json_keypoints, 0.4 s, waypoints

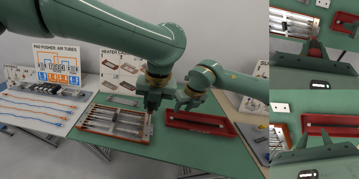R 394 -272 100, 0 1 -100, -5 -100 -1, 46. L 368 -99 197, 0 0 -100, -34 -94 0, 29. Base. Head -8 43. Camera 172 -11 472, 73 -10 -68, -13 -99 0
{"right": {"points": [393.3, -272.7, 220.2, 395.1, -239.3, 100.4, 392.0, -304.8, 100.0]}, "left": {"points": [367.3, -99.7, 317.2, 359.2, -122.3, 197.1, 376.0, -76.3, 197.3]}, "base": [0.0, 0.0, 0.000], "head": [-0.132, 0.746]}

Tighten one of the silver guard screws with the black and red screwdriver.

{"right": {"points": [392.9, -272.7, 220.4, 394.9, -239.3, 100.5, 391.7, -304.8, 100.2]}, "left": {"points": [367.1, -99.1, 315.9, 369.0, -109.3, 196.0, 365.6, -89.5, 195.9]}, "base": [0.0, -0.1, 0.000], "head": [-0.129, 0.746]}
